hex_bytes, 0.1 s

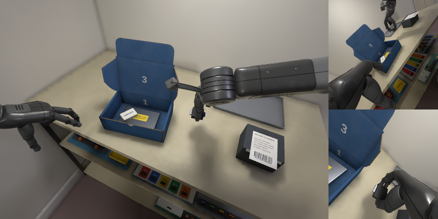R 126 409 377, 0 100 1, 22 -1 98, 39, tips 15 17 124, 24 72 126, 6 72 125, -10 42 56, -22 41 51. L -297 391 263, 11 99 8, -74 14 -66, 96, tips 15 12 123, 24 -106 124, 7 -107 125, -10 -40 66, -22 -39 60. Base. Head -13 42. Camera 525, 1 73 68, 100 -2 0

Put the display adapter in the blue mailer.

8F073E7F8800801808BD7800800800800800800800800800800800800800800800800800800800800800000800800800800800800800800800800800800800800800800800800800800
